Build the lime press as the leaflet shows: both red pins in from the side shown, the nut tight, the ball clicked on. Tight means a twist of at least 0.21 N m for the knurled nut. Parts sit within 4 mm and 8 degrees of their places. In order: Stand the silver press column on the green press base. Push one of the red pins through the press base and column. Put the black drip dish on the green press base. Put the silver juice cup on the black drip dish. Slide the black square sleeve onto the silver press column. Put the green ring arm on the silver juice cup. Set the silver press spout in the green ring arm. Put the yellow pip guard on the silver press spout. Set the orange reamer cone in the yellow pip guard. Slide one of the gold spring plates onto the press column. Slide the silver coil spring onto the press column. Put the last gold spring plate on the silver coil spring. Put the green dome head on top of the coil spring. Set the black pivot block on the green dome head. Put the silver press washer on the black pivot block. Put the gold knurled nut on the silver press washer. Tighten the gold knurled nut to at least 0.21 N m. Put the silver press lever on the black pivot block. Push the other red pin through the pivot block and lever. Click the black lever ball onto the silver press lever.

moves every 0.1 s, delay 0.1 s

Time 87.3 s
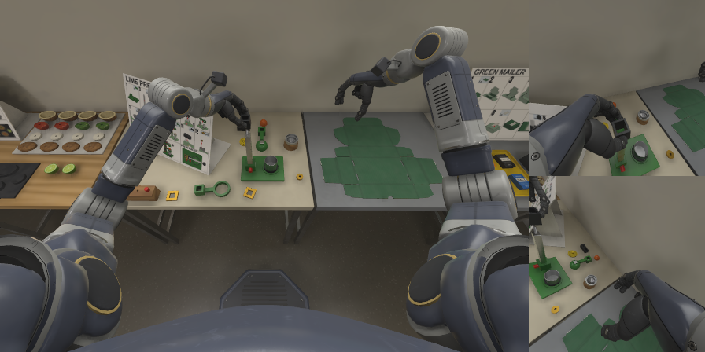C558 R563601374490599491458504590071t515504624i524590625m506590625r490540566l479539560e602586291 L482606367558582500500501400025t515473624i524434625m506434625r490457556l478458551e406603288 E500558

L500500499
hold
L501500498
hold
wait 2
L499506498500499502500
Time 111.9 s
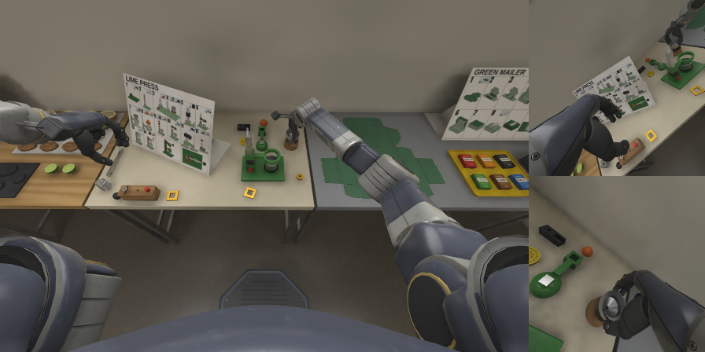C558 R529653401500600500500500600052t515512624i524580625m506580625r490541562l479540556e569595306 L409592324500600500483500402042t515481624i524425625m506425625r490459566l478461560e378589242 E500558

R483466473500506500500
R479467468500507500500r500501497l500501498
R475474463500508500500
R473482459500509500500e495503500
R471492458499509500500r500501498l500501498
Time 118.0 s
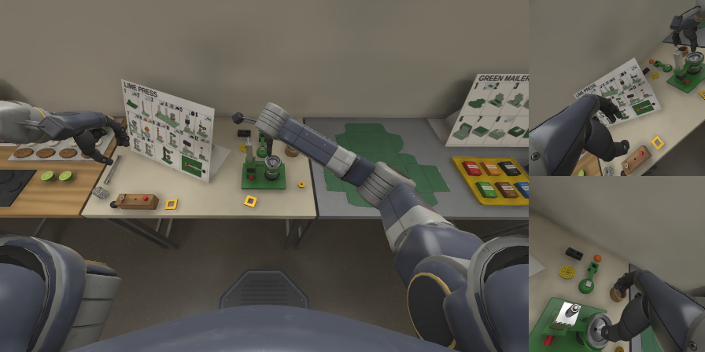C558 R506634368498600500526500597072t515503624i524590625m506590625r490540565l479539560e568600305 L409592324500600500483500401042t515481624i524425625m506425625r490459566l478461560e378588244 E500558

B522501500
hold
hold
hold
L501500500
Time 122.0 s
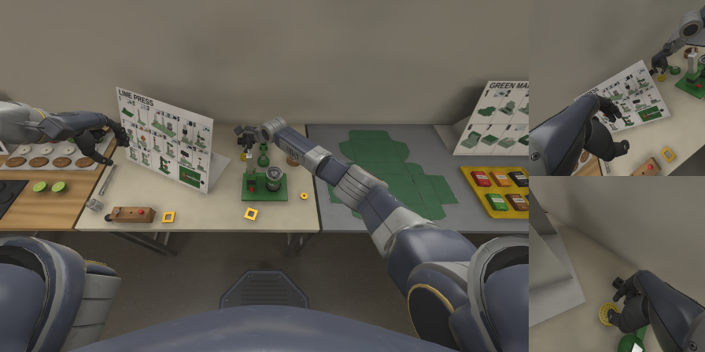C558 R478658383467594492474500597006t516531623i516561624m506543573r491540565l479539559e555603304 L409592324500600500483500402042t515481624i524425625m506425625r490459566l478461560e378588243 E500558

R501510499i499505501e496498502
R501519499499500500500
R501519500
R501515499
R501512499
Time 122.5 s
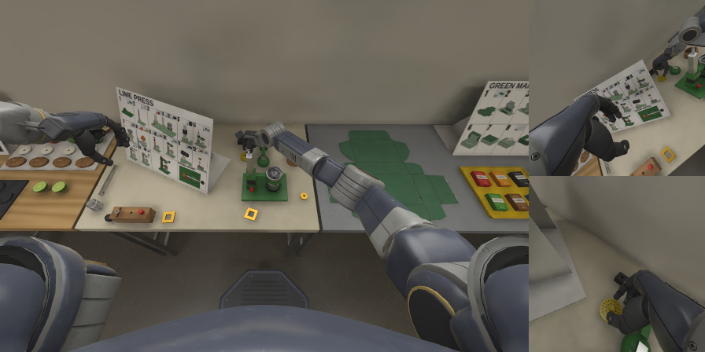C558 R478665383467594490474501597014t515526624i515567625m506543574r491540566l478539560e553603304 L409592324500600500483500401042t515481624i524425625m506425625r490459566l478461560e378589243 E500558

R501511498
R501506498
hold
R501499499
hold
Rt500504500i500496500
Rt500505500
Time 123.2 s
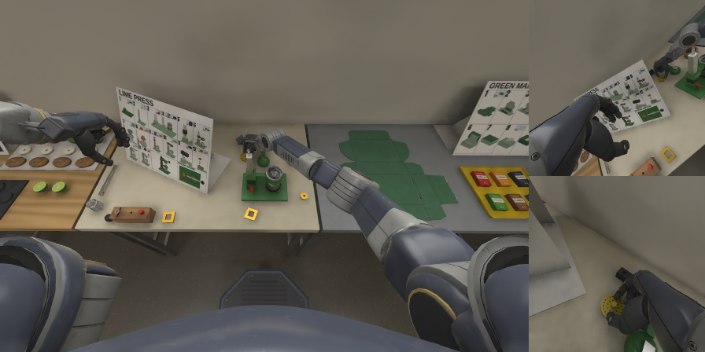C558 R479670383467594490474501597014t515526624i515567625m506543574r491540566l478539560e551603303 L409592324500600500483500402042t515481624i524425625m506425625r490459566l478461560e378589243 E500558

Ri500495500
Rt500504500i500495500
Rt500503500i500495500
Rt500503500i501495500
Rt500504500i501495500
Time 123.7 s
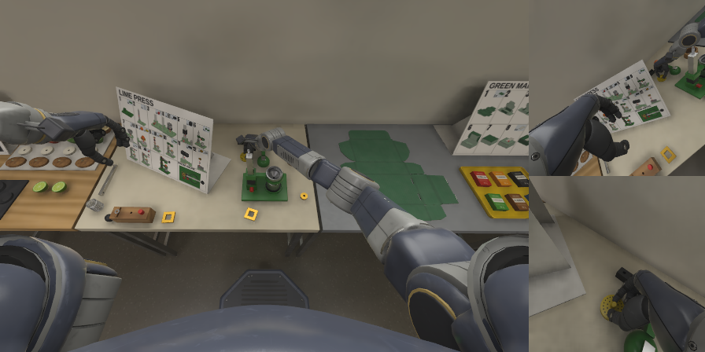C558 R479670383467594491474501597004t515532624i516560626m506543574r491540566l478539560e551603303 L409592324500600500483500402042t515481624i524425625m506425625r490459566l478461560e378589243 E500558

Ri501494500
Rt500501500i500497499
Rt501506498i501493497m500500498r500500498l501500499
Rt501510497i501491496m500500497r500500497l501500497
Rm500500497
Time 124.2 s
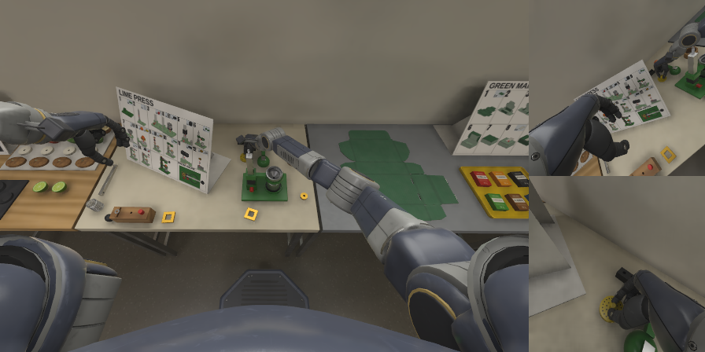C558 R479670383467594491474501597002t515533625i516557626m506543574r491540566l479539559e551603303 L409592324500600500483500402042t515481624i524425625m506425625r490459566l478461560e378589243 E500558

Rt501511497i502490497m500500497r499500497l501500497
Rm500500497r499500497l500500498
Rm500500497l500500498
Rm500500497r500500497l500500498
R501497499
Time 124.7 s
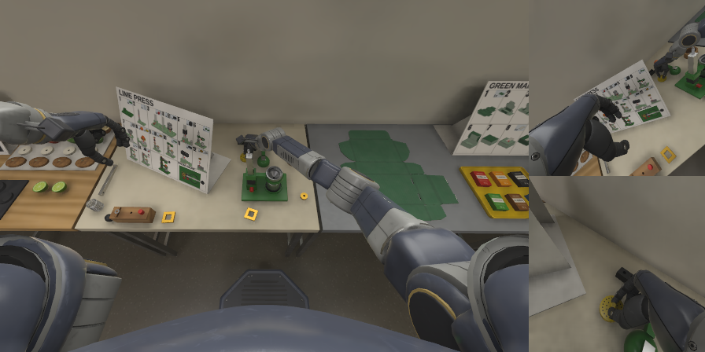C558 R479670383467594490474501597000t515535624i517556626m506544569r490540561l479540555e551603303 L409592324500600500483500402042t515481624i524425625m506425625r490459566l478461560e378589243 E500558

R501488499t501510497m500500497r500501497l500501498
R502478498500499500500
R509472494500497500500m500500497r500501498l500501498
R516470489500496500500
R524467482500494500500e535502494
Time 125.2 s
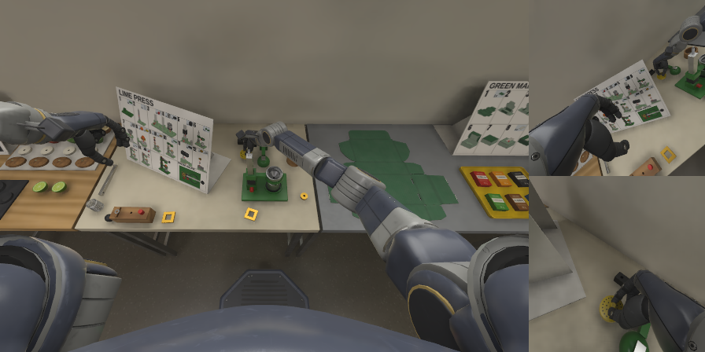C558 R480662382467594490472501596001t515535624i517556626m506544565r490541558l478541552e556603303 L409592324500600500483500402042t515481624i524425625m506425625r490459566l478461560e379589242 E500558

R529464476500491500500m500501499r500501499l500501499
R529464471500489500500
R527465467499488500500
R524469462499486500500r500501499
R523474459499484500500e528501484
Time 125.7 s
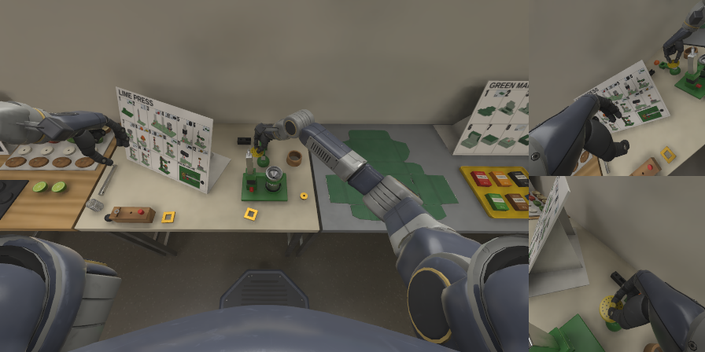C558 R494643369469594486457500590001t515535624i517556626m506545563r490542557l478542551e575605297 L409592324500600500483500402042t515481624i524425625m506425625r490459566l478461560e378589243 E500558

R522484456499483500500e526503481
R522494455499483500500
R519502463499485500500
R515506475499489500500
R509506487499494500500
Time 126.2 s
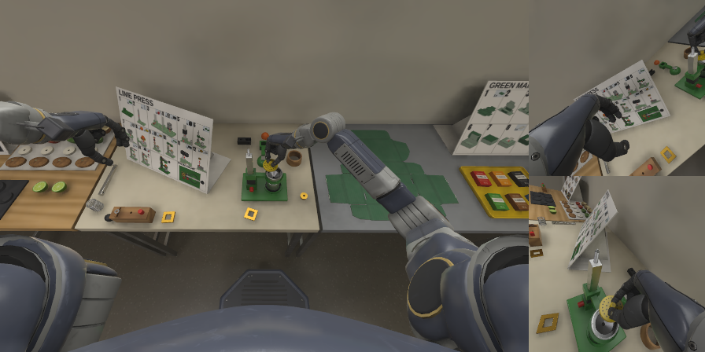C558 R505637348475594478434500575001t515535624i517556626m506545563r490543556l478542551e587609285 L409592324500600500483500402042t515481624i524425625m506425625r490459566l478461560e378589243 E500558

hold
hold
hold
hold
hold
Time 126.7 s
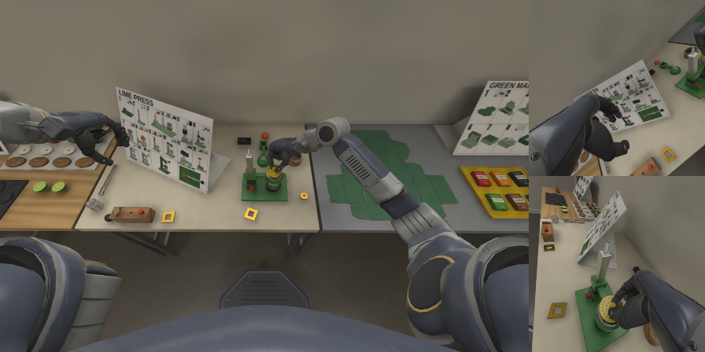C558 R507638345476594476430501571001t515535624i517556626m506545563r490543556l478542551e588610283 L409592324500600500483500402042t515481624i524425625m506425625r490459566l478461560e378589243 E500558

hold
R501500499
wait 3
R502504501500500502500t503510497
R503509502500500503500
R503509501500500502500
R501507500
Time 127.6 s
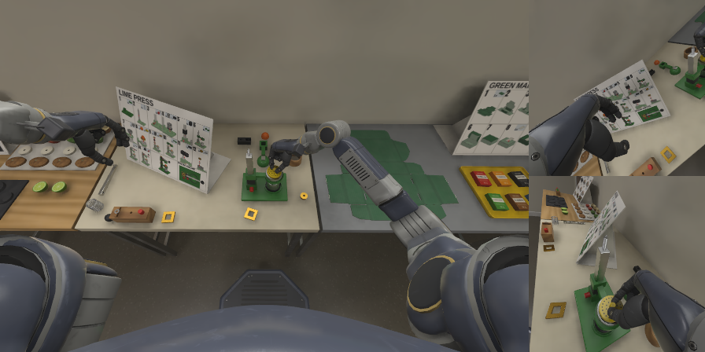C558 R508641345474593475430499571001t516535624i517556626m506545563r490543556l478542551e588611281 L409592324500600500483500402042t515481624i524425625m506425625r490459566l478461560e378589243 E500558

R500507499
R500506498
hold
hold
Rt500508498i500493498
Rt500503499i500498499
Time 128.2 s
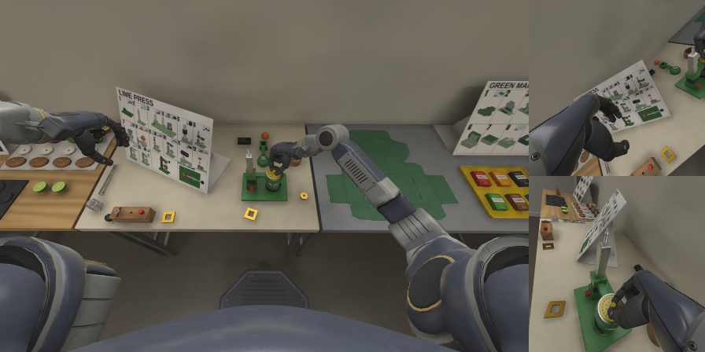C558 R508644345474593476430499571001t516534624i516556626m506545563r490543556l478542551e587613280 L409592324500600500483500402042t515481624i524425625m506425625r490459566l478461560e378589243 E500558

Rt500499500i500501500
Rt501498500i501502500
Rt501497500i500503500
Rt501496500i500504500
Rt499492500i498510500m500498503r500500503l501498502
Rt499494500i498511500m500497505r500499504l500499503
Ri498510499m500499507r500498507l501498506
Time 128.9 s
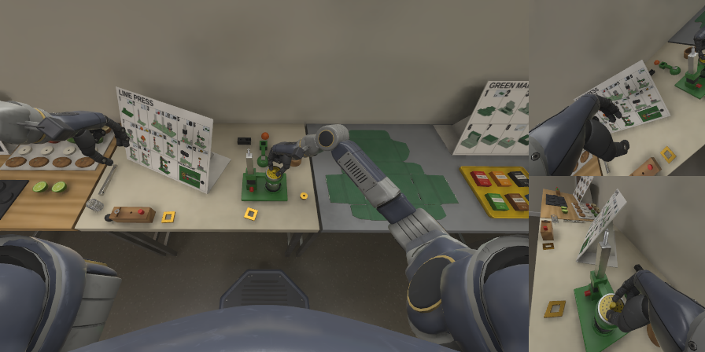C558 R508644345474593475430499571011t516527624i516563625m506543565r490542557l478541552e587613280 L409592324500600500483500402042t515481624i524425625m506425625r490459566l478461560e378589243 E500558

Rt499499500m500500504r500499504l500499504
Rt499502500m500500503r500500504
Rt499505499i500498500m500501504r500500503l500500503
Rt500510498i501492499m500501501r500500501l501500501
Rt500510498i501491499m500500497r500500497l501501498
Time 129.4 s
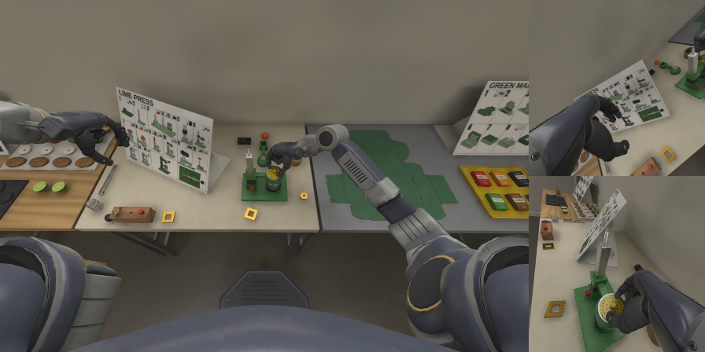C558 R508644345474593475430499571013t515528624i515570625m506543572r490541564l478539558e587613280 L409592324500600500483500402042t515481624i524425625m506425625r490459566l478461560e378589243 E500558

Rt500505499i501494499m500500497r500500497
R501498499t500503499i500496499m500500497r500500497
R504489502t499492502i499504502m500500503r500499503l500498503
R507479505t499490502i499504502m500500503r500498503
R507475505t500492502e507487512
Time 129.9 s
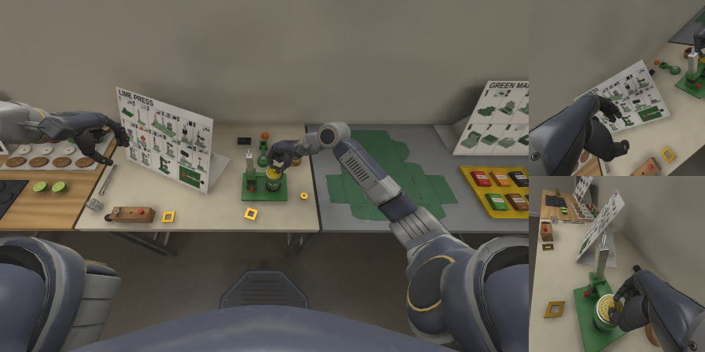C558 R509641346474593476430499571007t515531624i515565625m507543570r491540563l479539557e587612281 L409592324500600500483500402042t515481624i524425625m506425625r490459566l478461560e378589243 E500558

R506478504t500498500m500500502r500500502l500500501e507487511
R505487502m500500502l500501501
R502495500
Rm500501502
hold
hold
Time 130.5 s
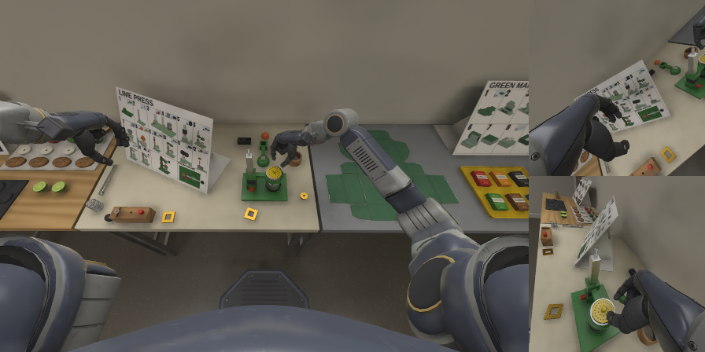C558 R511633348474593475430499571013t515527624i515566625m507543574r491540566l479539559e590608284 L409592324500600500483500402042t515481624i524425625m506425625r490459566l478461560e378588243 E500558

B505505500
B514514500
B523525501
B531533501
B537539501
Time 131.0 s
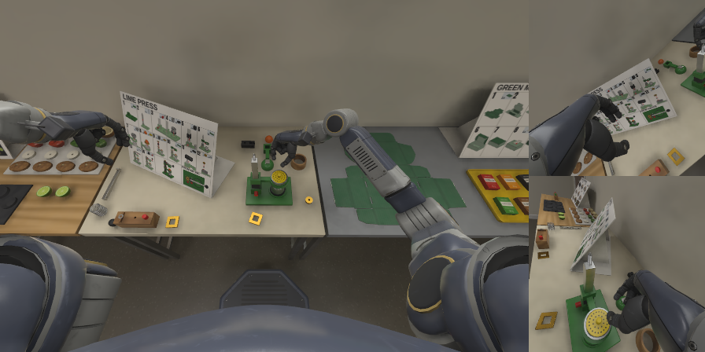C558 R510633349473593476430498571013t515527624i515566625m507544574r491540566l479539559e590608284 L408591325500600500483500401042t515481624i524425625m506425625r490459566l478461560e378589243 E500558

B541543501
B541544501
B540542501
B536538501
B530533501
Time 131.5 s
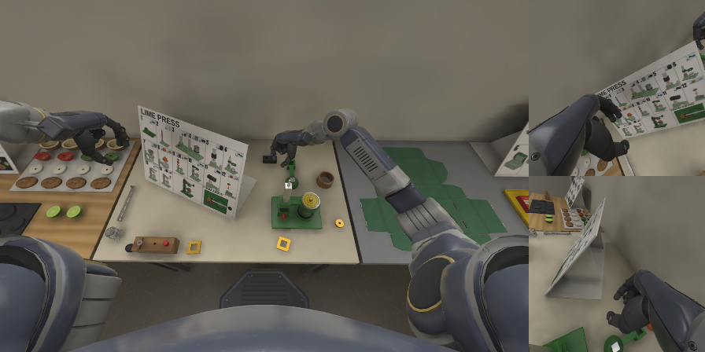C558 R511633348474593475430499571013t515527624i515566625m507544574r491540566l479539559e593608282 L409592324501600500483500402042t515481624i524425625m506425625r490459566l478461560e381588240 E500558

B523525501
B514515501
hold
hold
hold
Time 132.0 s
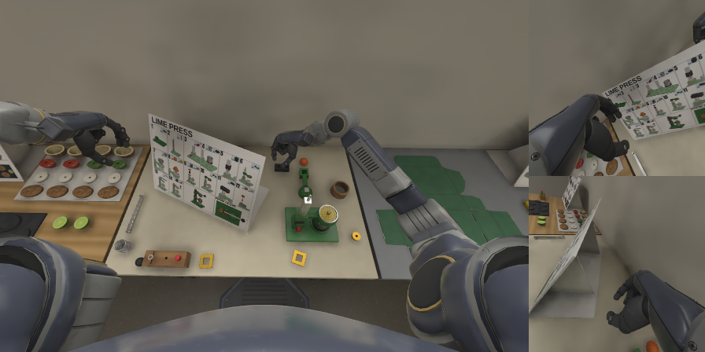C558 R512633347474593475430499571013t515527624i515566625m507544574r491540566l479539559e591608283 L410592323501600500483500402042t515481624i524425625m506425625r490459566l478461560e379588242 E500558

hold
hold
hold
hold
hold
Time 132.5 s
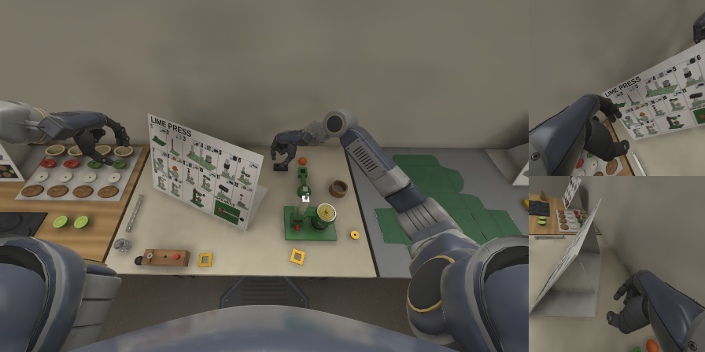C558 R511634348474593475430499571013t515527624i515566625m507544574r491540566l479539559e590608284 L409592324501600500483500401042t515481624i524425625m506425625r490459566l478461560e379588243 E500558

hold
hold
Ri500501500
Rt500494501i500507501m499501503
Rt500484503i502518503m498507527
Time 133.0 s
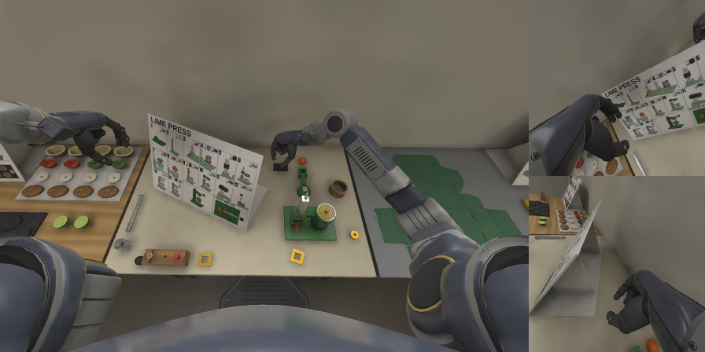C558 R511633348474593475430499571013t515527624i515567626m507544574r491540566l479539559e590608284 L409592324500600500483500401042t515481624i524425625m506425625r490459566l478461560e378588243 E500558

Rt500472501i505530501m498529545
Rt501470498i505525499m497550543
Ri506519496m501554523
Rt500486497i505511497
Rm503517500
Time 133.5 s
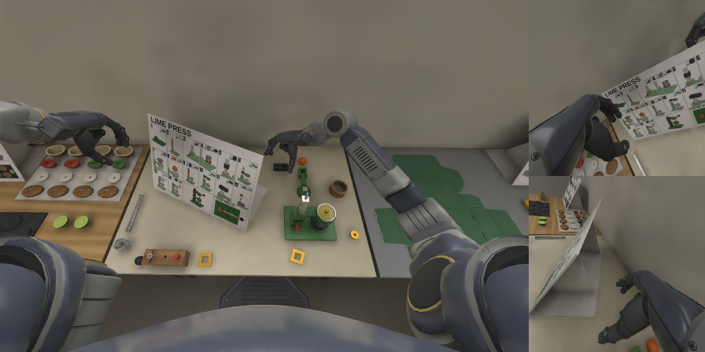C558 R511633348474593475430499571091t515493624i521600626m504596626r491540566l479539559e590608284 L409592324500600500483500402042t515481624i524425625m506425625r490459566l478461560e378588243 E500558

hold
hold
R507505505502500498500t500506501i500493501m500493500
R514512512503500496500t500512501i500488501m500488500
R521518518505500495500t500515501i500487500m500488500
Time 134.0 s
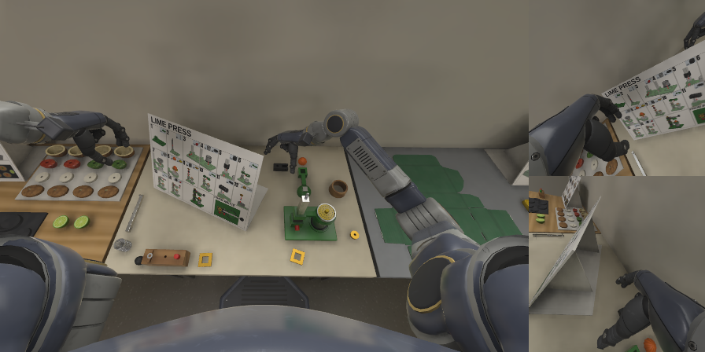C558 R513635350476594477430499571096t515491624i524601625m507602625r491540566l479539559e590607284 L409592324500600500483500402042t515481624i524425625m506425625r490459566l478461560e378588243 E500558

R524521522506500494500t500513500i500489500m500488500
R526524524507500493500t500513500i500488500m500488500
R527524524507500493500t500506500i500494500m500488500
R527524524507500493500t500506500i500495500m500495500
R527524524507500493500t500502500i500499500m499500500e500496505
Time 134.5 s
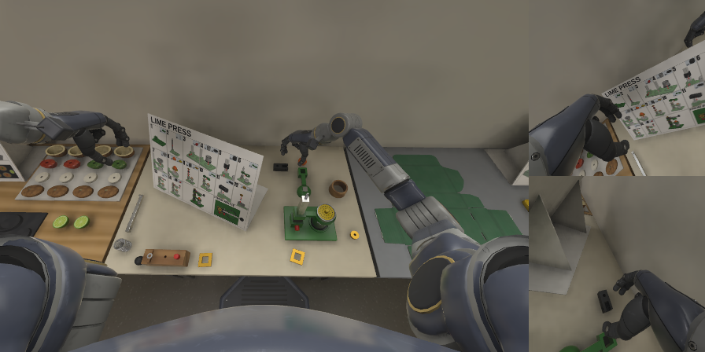C558 R526648363487598488429500571059t515509624i524584625m506583625r491540566l479539559e590607285 L409592324500600500483500401042t515481624i524425625m506425625r490459566l478461560e378588243 E500558

R526523523507500493500t500507500i500496500m500499500r499501499l500500499
R524522522507500493500t500501500i500499500r499500500l501500500
R519517518506500494500t500505500i500497500m500495500r500500499l500500499
R514512512504501496500t500499500i500499500m500499500r500500501l500500501
R508506505
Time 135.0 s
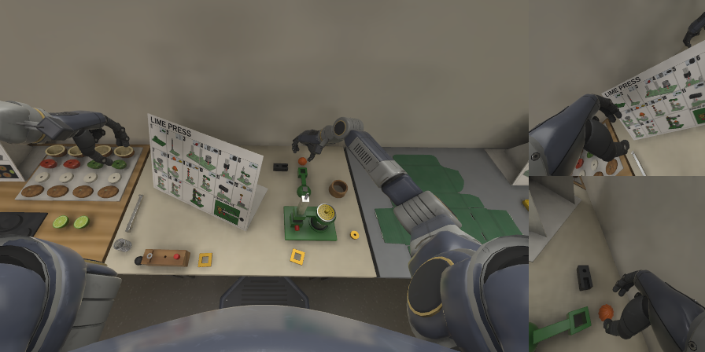C558 R539659375499600499429500571051t515515624i524581625m506580625r490540565l479539559e589606287 L409592324500600500483500401042t515481624i524425625m506425625r490459566l478461560e378588243 E500558

hold
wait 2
R500499499
hold
R499499499
R499499499
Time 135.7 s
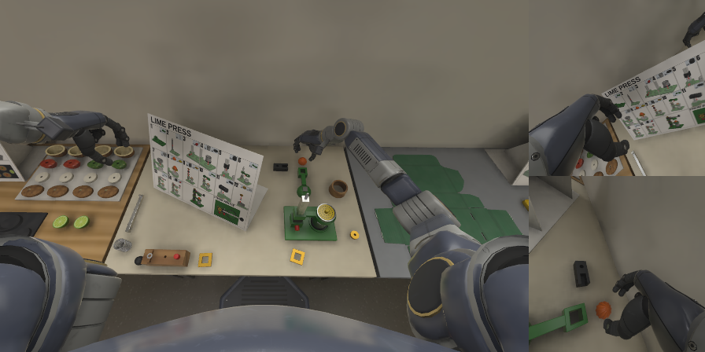C558 R540660376500600500430500571052t515513624i524580625m506581625r490540566l478539560e588606288 L409592324500600500483500402042t515481624i524425625m506425625r490459566l478461560e378588243 E500558

hold
hold
R501510500501499500500
R502520500
R501520500
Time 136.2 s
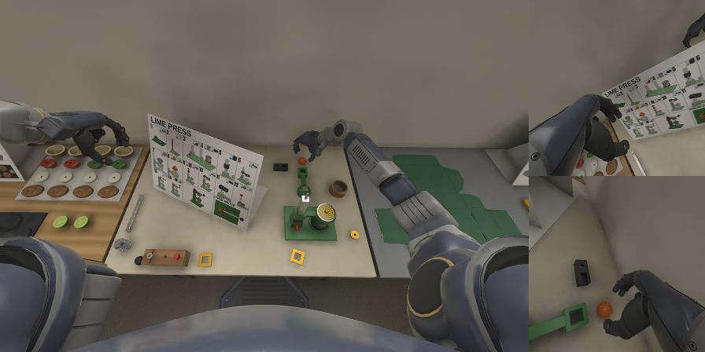C558 R540663377500600500429500571052t515513624i524580625m506581625r490540566l478539560e588606288 L409592324500600500483500402042t515481624i524425625m506425625r490459566l478461560e378588243 E500558

R500515500
R500512499
R501511498
R501507499
R500502499
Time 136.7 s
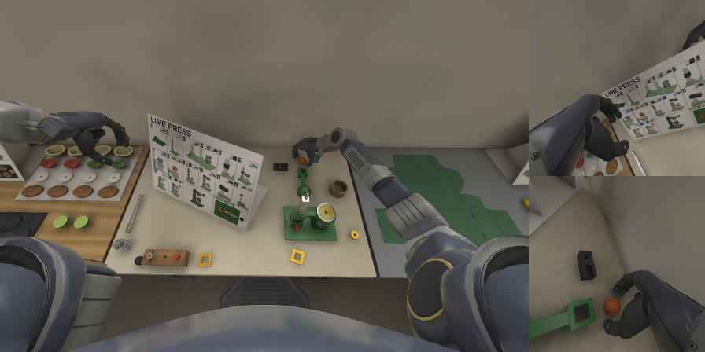C558 R540671377500600500429500571052t515513624i524580625m506581625r490540566l478539560e585608288 L409592324500600500483500402042t515481624i524425625m506425625r490459566l478461560e378588243 E500558

hold
hold
Rt500504500i500496500m500496500
Rt500505500i500495500m500495500
Ri500495500m500495500
Rt500504500i500495500m500495500
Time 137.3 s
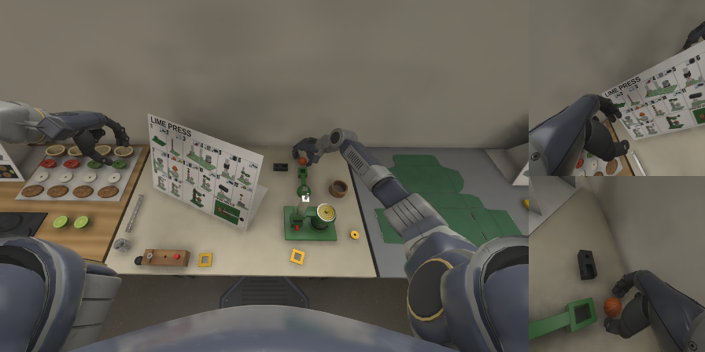C558 R540672377500600500429500571045t515517624i524576625m506577625r490540566l478539560e584609288 L409592324500600500483500402042t515481624i524425625m506425625r490459566l478461560e378588243 E500558

Rt500504500i500495500m500495500
Ri500495500m500495500
Rt500504500i500495500m500495500
Rt500504500i500495500m500495500
Rt500504500i500495500m500495500
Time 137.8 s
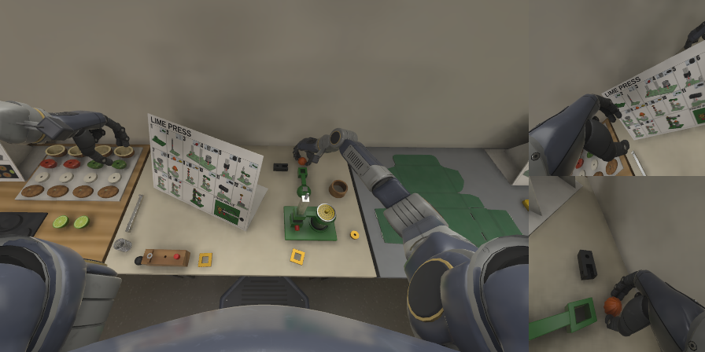C558 R540671377500600500429500571033t515522624i524569625m506570625r490540566l478539560e584609288 L409592324500600500483500402042t515481624i524425625m506425625r490459566l478461560e378588243 E500558

Rt500499500i500495500m500500499
Rt500504499i500498499m500498499
Rt501510498i499497499m500496498r500500498l501500498
Rt501515497i499496498m500494498r500500497
Rt501511498i499496499m500495499l501500497
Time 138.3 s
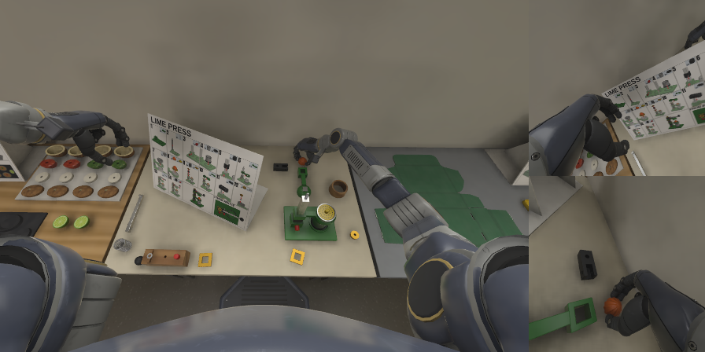C558 R540671377500600500429500571030t515522624i524566625m506568625r490540565l479539559e585609288 L409592324500600500483500402042t515481624i524425625m506425625r490459566l478461560e378588243 E500558

Rr500500497l501500497
Rt500510498r500500497
Rm500494498r500500497l500500498
Ri499495499r500500497l500500498
hold
R501498499t500511498r500501497l500501498
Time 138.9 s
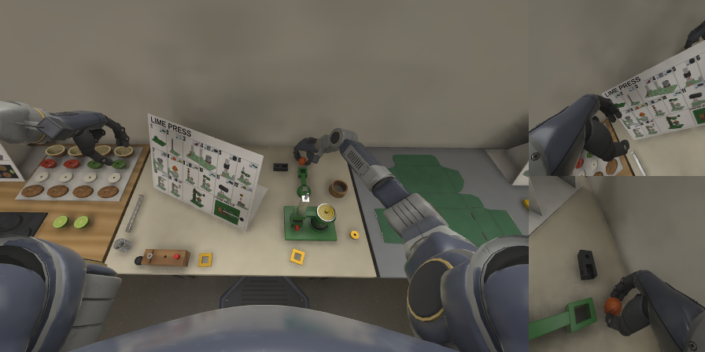C558 R540671377500600500429500571029t515523624i524566625m506568625r490540560l479539554e585609288 L409592324500600500483500402042t515481624i524425625m506425625r490459566l478461560e378588243 E500558

R501489499l500501498e505494502
R501479498t501512498r500501498l500501498
R502473491500497500500m500493498r500501498
R503471482500495500500i500495499l500501499
R503469472500492500500t500513497i499494499r500501499
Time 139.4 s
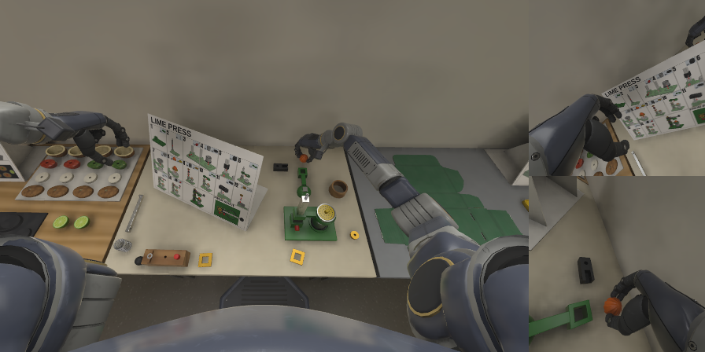C558 R540663374500600501427500569029t516523624i524566625m507568625r490541557l478541552e588607287 L409592324500600500483500401042t515481624i524425625m506425625r490459566l478461560e378589242 E500558

R504467463500489500500t500515496i499494498r499502499l500501499
R505467459499487500500e520498480
R505468457499486500500m499492497e519496481
R505471456499485500500t501514497e516498480
R505473454499485500500e514499479
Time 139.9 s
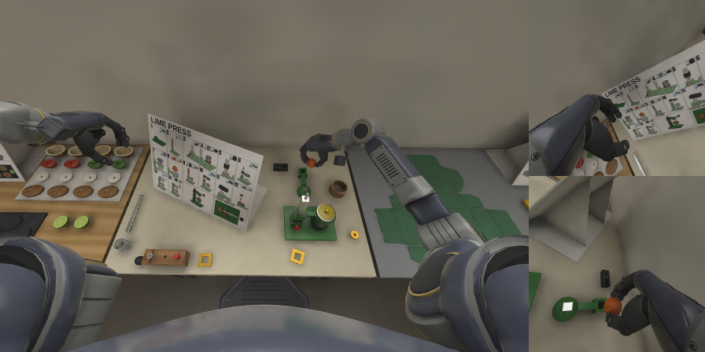C558 R542645354500600501414500551029t515524624i524566625m506568625r490543556l478542551e598607276 L409592324500600500483500402042t515481624i524425625m506425625r490459566l478461560e378589243 E500558

R505477452499485500500e513500477
R506481450499484500500e511500476
R506486448499483500500e508501474
R506490448499483500500e506503472
R505497448499484500500e503505470
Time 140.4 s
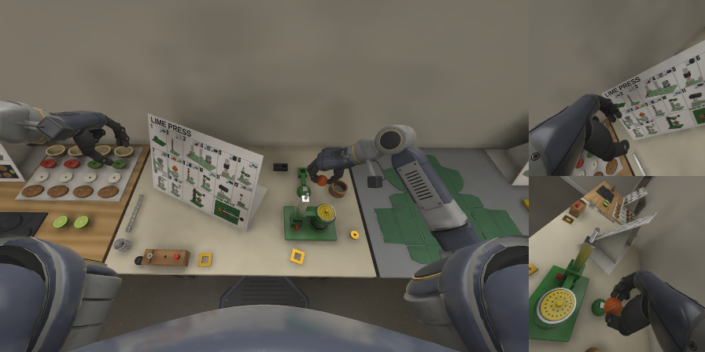C558 R545635328501600501403500524029t516523624i523566625m506568625r490543556l478542551e604608261 L409592324500600500483500402042t515481624i524425625m506425625r490459566l478461560e378588243 E500558

R505503450499484500500e501505469
R504505460499487500500
R503506472499491501500
R502504484498495501500
R501501494499498500500
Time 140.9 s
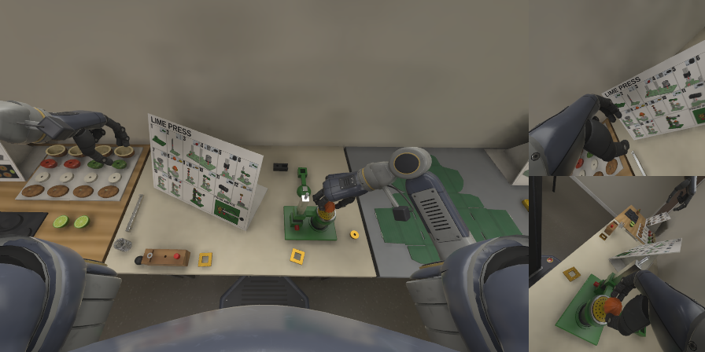C558 R547636308500600501400500502029t516523624i523566625m506568625r490543556l478542551e604610246 L409592324500600500483500401042t515481624i524425625m506425625r490459566l478461560e378588243 E500558

Rt499514497
R500500500
R500501500
R501505500500500502500
R501509500500500503500
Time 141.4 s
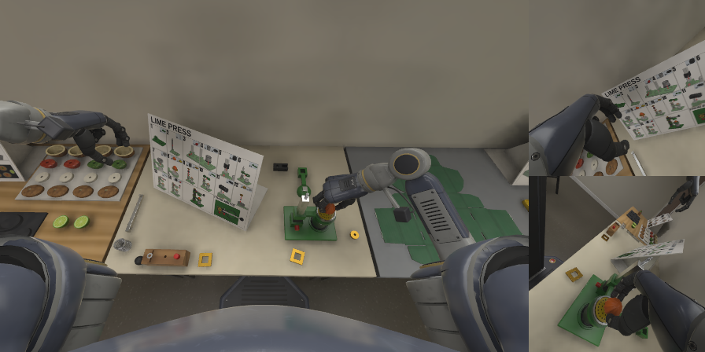C558 R547637307500600500400500501029t515523624i523566625m506568625r490543556l478542551e604610245 L409592324500600500483500402042t515481624i524425625m506425625r490459566l478461560e378588243 E500558

R501510500500500503500
R501509500
R500507499
R500507499
R500507499
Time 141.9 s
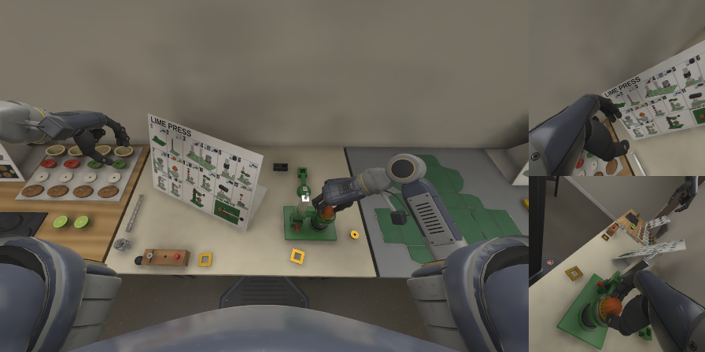C558 R547642307497600500400497501029t515523624i523566625m506568625r490543556l478542551e602613243 L409592324500600500483500402042t515481624i524425625m506425625r490459566l478461560e378588243 E500558

R500506499
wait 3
Rt500507499i500497500m500496499
Rt499500500i500499500m500499500
Rt500499500i500502500m500501500
Rt500498500i500503500m500503500
Rt500497500i500505500m500504500
Rt500492500i500511500m500509500r500499502l500499501
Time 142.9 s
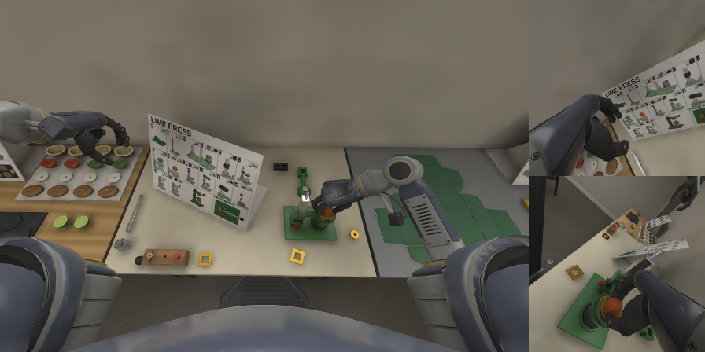C558 R547644307497600500400497501032t514522624i524567625m506569625r490543556l478542551e601613242 L409592324500600500483500402042t515481624i524425625m506425625r490459566l478461560e378588243 E500558

R500501499t500490500i500514500m500511500r501497503l501497503
Rt501488500i500515501m500512501r500498506l500499504
Rt500489500m501506501r500499504l501499503
Rt500490500i500500501m500500501l501500506
Ri500497500m500497500r500500502
